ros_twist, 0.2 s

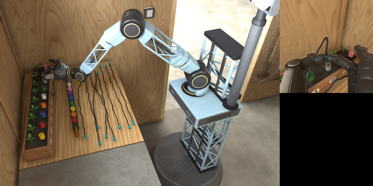R 900 -434 1082, 78 -60 -18, -62 -78 -7, 4, tips 0 -16 157, 30 96 176, 0 12 159, -30 94 176. Base. Camera 822 1015 2073, -28 -70 -66, -93 36 2

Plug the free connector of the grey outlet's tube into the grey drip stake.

twist: {linear: {x: 0.024, y: -0.066, z: -0.068}, angular: {x: -0.34, y: -0.13, z: -0.09}}
gripper: {position: 0.000}
thumb: {thumb_x: 0.000, thumb_y: 0.000, thumb_z: 0.000}
index: {index_x: 0.000, index_y: 0.000, index_z: 0.000}
middle: {middle_x: 0.000, middle_y: 0.000, middle_z: 0.000}
ring: {ring_x: 0.000, ring_y: 0.000, ring_z: 0.000}
cmd_vel: {linear: {x: 0.000, y: 0.000}, angular: {z: 0.00}}
